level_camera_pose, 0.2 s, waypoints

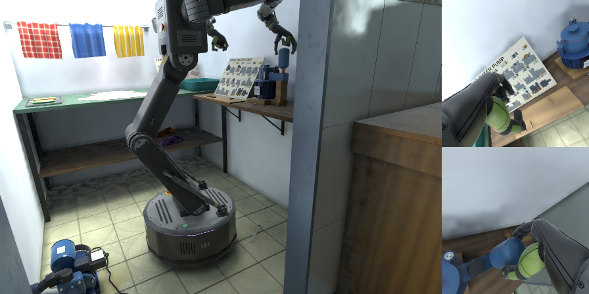R 340 -22 1504, 1 100 0, 95 -1 -31, 69, tips 15 5 124, 23 89 126, 6 89 125, -10 41 63, -22 40 57. L -5 -37 1764, 0 100 0, -86 0 -51, 20, tips 17 -23 106, 17 -71 107, 6 -44 74, -9 -40 66, -22 -39 60. Base. Camera 1027, -1 32 95, 100 3 0
R585495626501600500595499469069t500500500i500500500m500500500r500500500l500500500 L499491691500600500414500449020t500500500i500500500m500500500r500500500l500500500 B500500500

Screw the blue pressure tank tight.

R585495626501600500599499516069i500501500r500500502l500500502
